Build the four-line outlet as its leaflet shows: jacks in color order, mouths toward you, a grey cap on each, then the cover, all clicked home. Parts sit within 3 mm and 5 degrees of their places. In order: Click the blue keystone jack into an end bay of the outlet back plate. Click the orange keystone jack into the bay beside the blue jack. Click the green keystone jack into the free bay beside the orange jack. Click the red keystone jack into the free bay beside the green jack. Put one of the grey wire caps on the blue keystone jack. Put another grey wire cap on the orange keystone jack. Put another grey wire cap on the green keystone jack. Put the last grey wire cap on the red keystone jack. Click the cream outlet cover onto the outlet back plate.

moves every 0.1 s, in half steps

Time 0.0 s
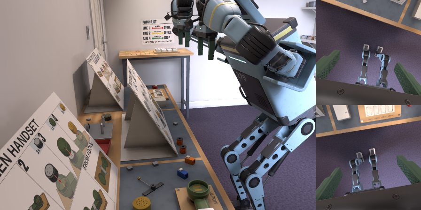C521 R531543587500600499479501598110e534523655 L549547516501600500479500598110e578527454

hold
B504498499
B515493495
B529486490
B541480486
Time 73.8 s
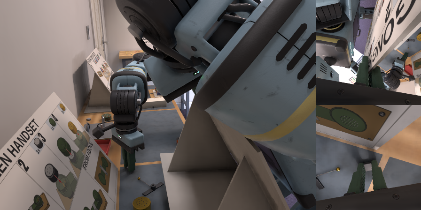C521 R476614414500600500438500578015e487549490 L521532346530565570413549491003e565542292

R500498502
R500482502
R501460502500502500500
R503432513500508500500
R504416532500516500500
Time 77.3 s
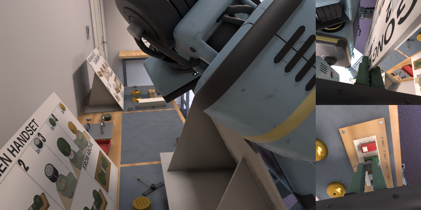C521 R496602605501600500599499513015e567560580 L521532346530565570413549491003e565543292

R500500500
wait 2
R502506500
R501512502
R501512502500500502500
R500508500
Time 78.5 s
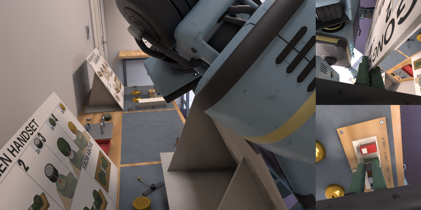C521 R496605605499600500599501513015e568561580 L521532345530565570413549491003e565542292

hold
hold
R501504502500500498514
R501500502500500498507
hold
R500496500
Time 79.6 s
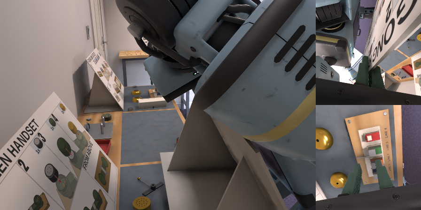C521 R493596599500600500598500518029e565559580 L521532346530565570413549491003e565543292

R444488395500480500500
R441498386500476500500
R440500388500474500500
R440500388500472500500
R441500386498470500500
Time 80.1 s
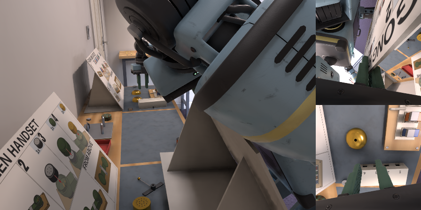C521 R476595568500600501592500540029e551555578 L521532346530565570413549491003e565543292

R440500388498468500500e425476477 Le500498502
R442500390500470500500e423472472
R440496389500470500500e418476465
R440500388500468500500e414476455
R438500389500468502500
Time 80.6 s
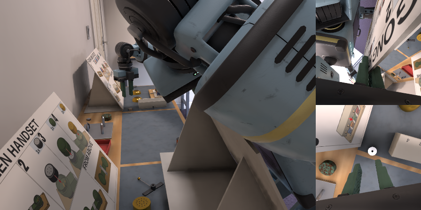C521 R459595537500600501575499566029e528548568 L521532346530565570413549491003e565543292

R434498394500470502500
R421500407500472500500
R406500422500472500500
R398502449500476502500
R397504474500480502500e430494410
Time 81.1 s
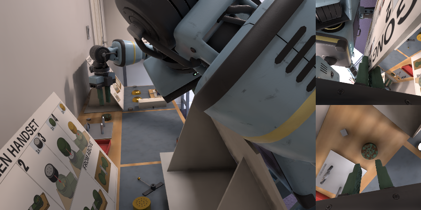C521 R436595514501600500555499583029e504545547 L521532345530565570413549491003e565543292

R415520486500484502500
R437536494500488502500
R465542501500492502500
R489534503501494502500
R499520504
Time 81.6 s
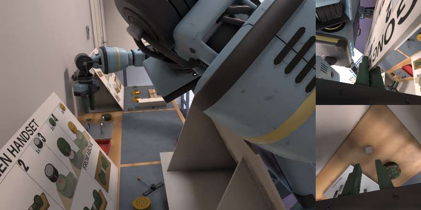C521 R422604511501600500546500589029e495548533 L521532346530565570413549491003e565543292

hold
hold
hold
R492512508
R485524517
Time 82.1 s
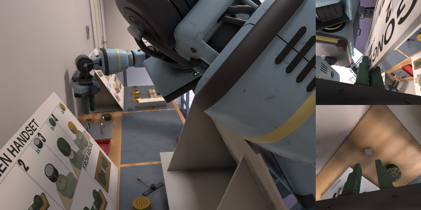C521 R421605512500600500545500589029e495549533 L521532346530565570413549491003e565543292

R486536513
R492540508
R497534503
R498522501500500502471
R500510500
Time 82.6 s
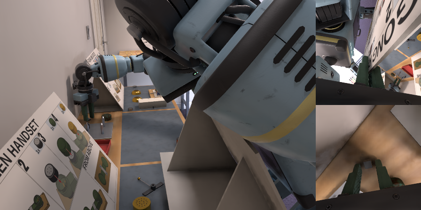C521 R419614514500600500545500589023e494554532 L521532346530565570413549491003e565543292

hold
hold
R500498500
R502486500
R508468500
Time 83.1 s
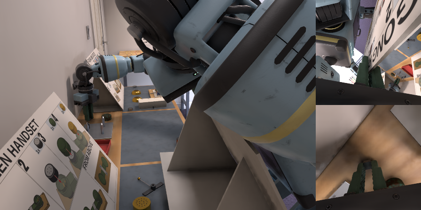C521 R419613514499600500545500589015e494553532 L521532346530565570413549491003e565543292

R525442500
R541424500499502498500
R569418497499506498500
R592428495500512498500
R609454495500530498500e565476577
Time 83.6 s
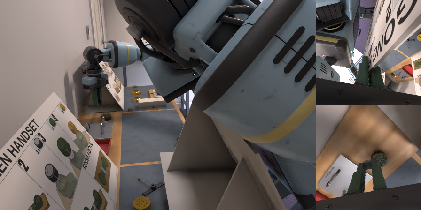C521 R434594513499600500550500587015e503545546 L521532346530565570413549491003e565543292

R619480494499550498500e566488573
R626498491499564496500e567500567
R628502492499572496500
R622502492499570498500
R615502494499564498500
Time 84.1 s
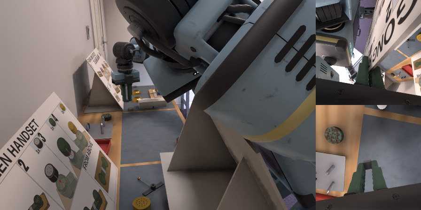C521 R467592511499600500589501545015e522545564 L521532346530565570413549491003e565542292

R600502495499552498500
R582502494499538498500
R557502496499524498500
R538500497500516498500
R521500499500508498500
